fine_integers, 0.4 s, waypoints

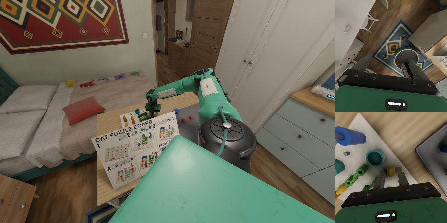R 564 -536 36, 1 1 -100, -87 -49 -2, 35. L 518 460 448, 0 0 -100, 0 -100 0, 110. Base. Head -55 43. Camera 102 -68 694, 42 -60 -68, -82 -57 0
56443,-53555,3576,-26985,15815,-109,3463,51818,46049,44753,31403,-1,-20,11000,0,0,0,-9613,7509

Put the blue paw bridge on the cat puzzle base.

56324,-53798,5748,-26994,15814,-85,3463,51871,46020,44707,31403,-1,-16,11000,-2,-2,-2,-9606,7509
